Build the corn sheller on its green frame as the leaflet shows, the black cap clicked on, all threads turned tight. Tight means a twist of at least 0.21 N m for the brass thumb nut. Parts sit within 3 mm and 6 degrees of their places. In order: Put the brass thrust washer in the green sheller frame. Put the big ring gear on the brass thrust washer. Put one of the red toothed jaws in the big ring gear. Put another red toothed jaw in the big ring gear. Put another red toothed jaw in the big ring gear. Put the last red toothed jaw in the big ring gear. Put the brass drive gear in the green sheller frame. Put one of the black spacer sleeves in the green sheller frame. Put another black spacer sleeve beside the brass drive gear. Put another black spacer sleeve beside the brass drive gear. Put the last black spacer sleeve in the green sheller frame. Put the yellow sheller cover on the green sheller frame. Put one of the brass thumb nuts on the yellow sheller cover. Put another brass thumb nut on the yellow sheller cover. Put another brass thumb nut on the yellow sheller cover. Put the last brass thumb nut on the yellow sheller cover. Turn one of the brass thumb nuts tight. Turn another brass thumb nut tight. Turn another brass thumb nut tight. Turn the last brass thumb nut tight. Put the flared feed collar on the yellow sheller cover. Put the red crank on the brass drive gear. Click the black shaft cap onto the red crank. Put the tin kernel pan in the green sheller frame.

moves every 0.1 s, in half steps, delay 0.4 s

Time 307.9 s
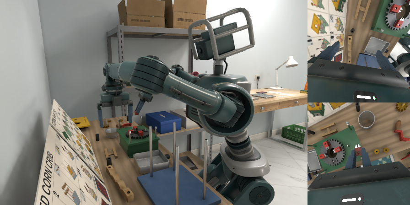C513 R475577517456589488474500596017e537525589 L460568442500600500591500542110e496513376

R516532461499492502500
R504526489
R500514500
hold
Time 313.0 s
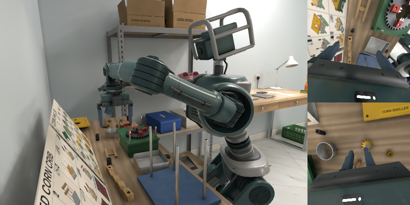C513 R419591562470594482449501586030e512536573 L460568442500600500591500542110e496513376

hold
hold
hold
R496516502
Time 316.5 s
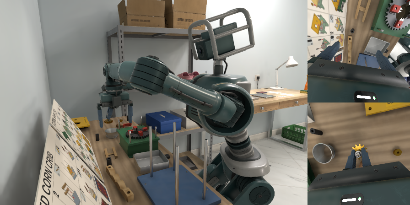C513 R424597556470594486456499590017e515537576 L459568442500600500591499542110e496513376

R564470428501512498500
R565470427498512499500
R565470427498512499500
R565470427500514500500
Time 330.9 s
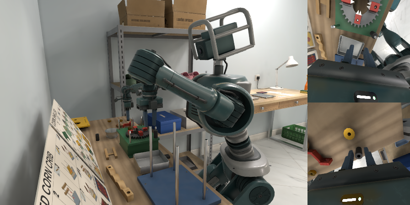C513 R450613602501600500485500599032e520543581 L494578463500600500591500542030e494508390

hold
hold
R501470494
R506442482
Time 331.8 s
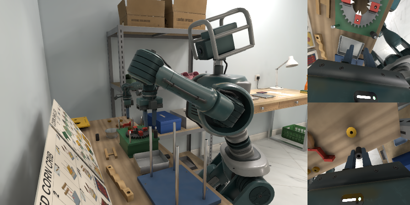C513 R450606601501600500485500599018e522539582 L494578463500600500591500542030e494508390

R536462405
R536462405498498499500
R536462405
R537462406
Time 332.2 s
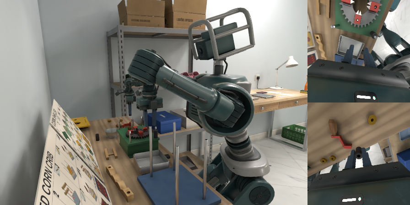C513 R457597583501600501485499599018e531532588 L494578463500600500591500542030e494508390

R536462405e493474489
R535462407e489468484
R536462405
R536462405
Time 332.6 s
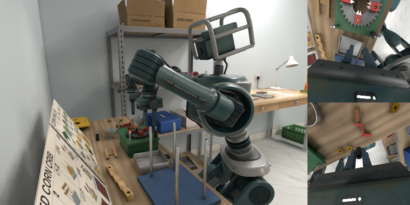C513 R465588562500600501484499599018e535528589 L494578463500600500591500542030e494508390

R534464408
R530476418
R525494434501498498500
R514510462
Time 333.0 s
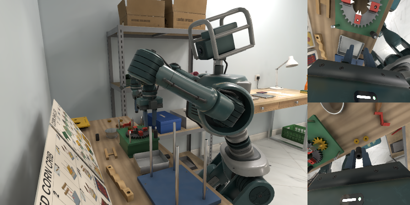C513 R473580541500600501484499599018e533522586 L494578463500600500591500542030e494508390

R505518487
R500514500
hold
hold
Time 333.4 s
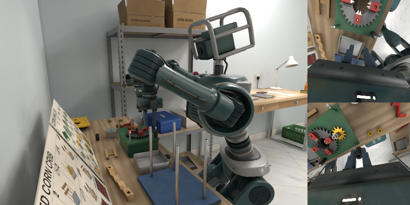C513 R479575523501600501484499599018e528517580 L494578463500600500591500542030e494508390

hold
hold
R500504500497500501500e504496500
R498508499
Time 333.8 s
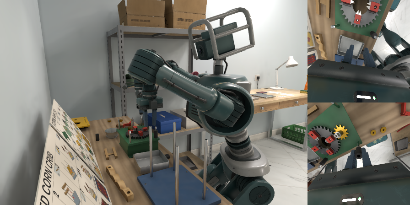C513 R480577522501600501483499599018e526517580 L494578463500600500591500542030e494508390

R498512499
R500516500
R500518500
R499520502
R500522500
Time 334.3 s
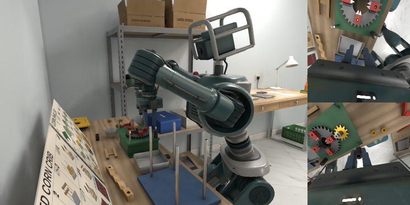C513 R480578522501600500483500599018e527517580 L494578463500600500591500542030e494508390

R500520500
R500512500
hold
hold
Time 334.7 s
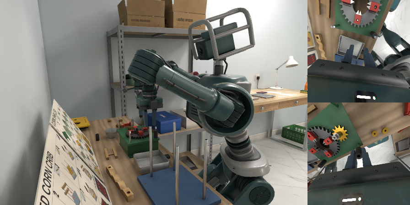C513 R480582522501600500483500599018e526519580 L494578463500600500591500542030e494508390

R500506500
R498502499
R498504499
R498508499
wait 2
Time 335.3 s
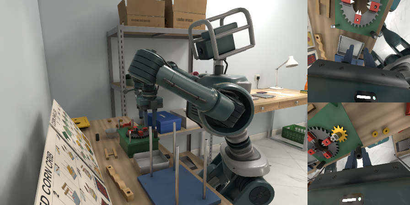C513 R480583522501600500483500599018e526519580 L494578463500600500591500542030e494508390

hold
R500504500
R502502501
R502504501
R502508501
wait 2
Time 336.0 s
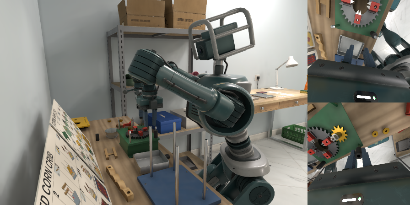C513 R480583522501600500483500599018e526519580 L494578463500600500591500542030e494508390

hold
R499504502
R498502503
R496504502500500500500
R496508502
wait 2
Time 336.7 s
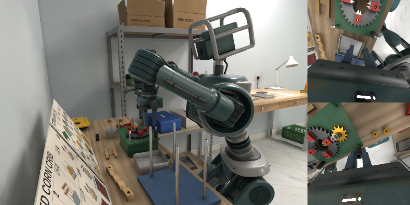C513 R480583522501600500483500599018e526519580 L494578463500600500591500542030e494508390

hold
R497504501
R497502498
R497504498
R497508498 L498500499
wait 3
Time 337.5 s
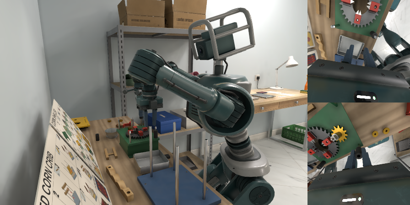C513 R480583522501600500483500599018e526519580 L494578463500600500591500542030e494508390

R500504500
R501502503
R501504503
R501508503
hold
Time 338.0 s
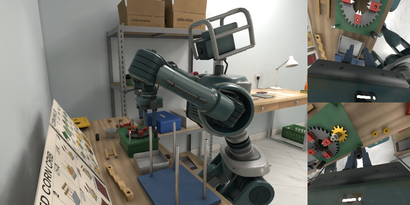C513 R480583522501600500483500599018e526519580 L494578463500600500591501542030e494508390

hold
hold
R499504502
R496502500
R496504500
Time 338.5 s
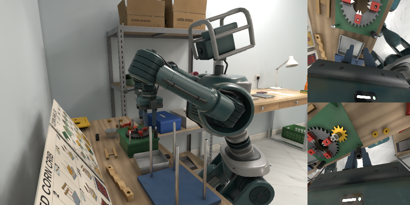C513 R480583522500600499483501599018e526520580 L494578463500600500591500542030e494508390

R496508500
hold
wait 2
R497504501
R497502501
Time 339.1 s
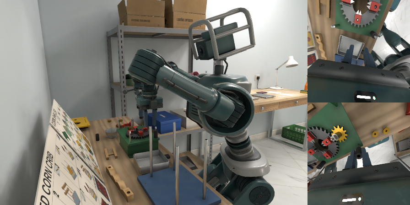C513 R480583522501600500483500599018e526520580 L494578463500600500591501542030e494508390

R499504502
R498508499
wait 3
R499502502
R497496501
hold
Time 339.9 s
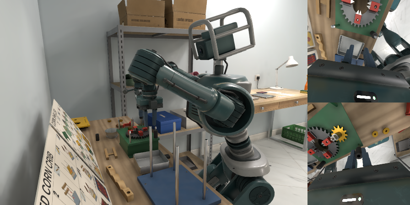C513 R480583522501600500483500599018e526520580 L494578463500600500591501542030e494508390

R496496500
R496498500
R496500500
R496504500
R496508500
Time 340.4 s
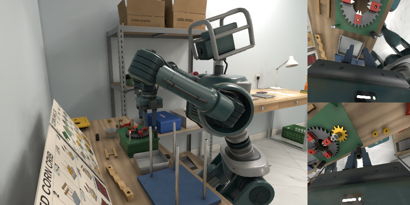C513 R480583522501600500483500599018e526520580 L494578463500600500591500542030e494508390

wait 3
R496500500
R496496500
R498494499
R501496498
hold
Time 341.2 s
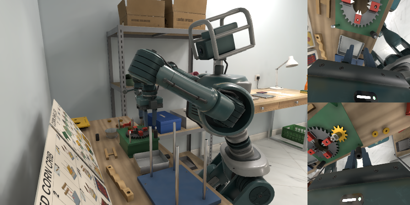C513 R480583522501600500483500599018e526520580 L494578463500600500591500542030e494508390

R500502500
R500506500
R500508500
R500506500
hold
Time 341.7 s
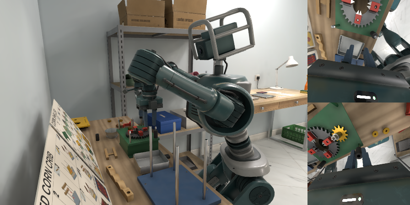C513 R480583521501600500483500599018e526520580 L494578463500600500591500542030e494508390

hold
R500500500
R500496500
R499494502e503492499
R500496504e504492500
R501502503
R499504502
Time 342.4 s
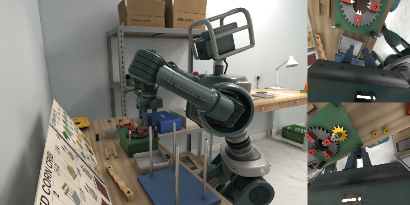C513 R480583521501600500483500599018e526520580 L494578463500600500591500542030e494508390

R499508502
R499510502
hold
hold
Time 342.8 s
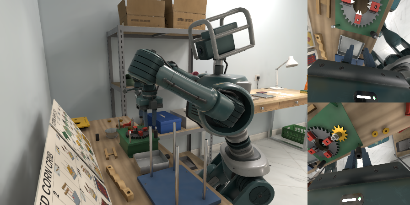C513 R480583522501600500483501599018e526519580 L494578463500600500591500542030e494508390

hold
R499500502
R499496502
R498494499
R497496498
R497500498
R497502498
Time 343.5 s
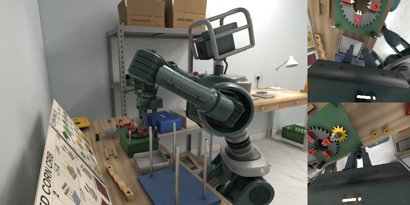C513 R480583522501600500483501599018e526519580 L494578463500600500591500542030e494508390

R498506499
R498510499
hold
hold
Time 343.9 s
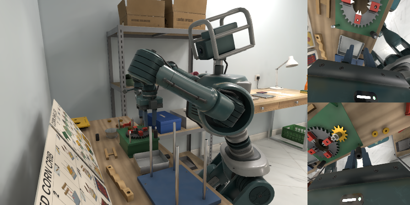C513 R480583522501600500483500599018e526519580 L494578463500600500591500542030e494508390

hold
R497500498
R498496499
R500494500
R502496501
hold
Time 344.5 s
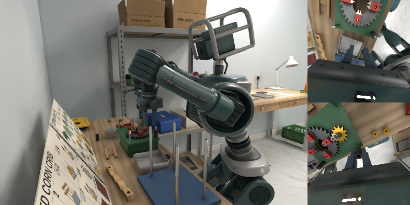C513 R480583522501600500483500599018e526519580 L494578463500600500591501542030e494508390

R500504500
R500506500
R500508500
R500506500
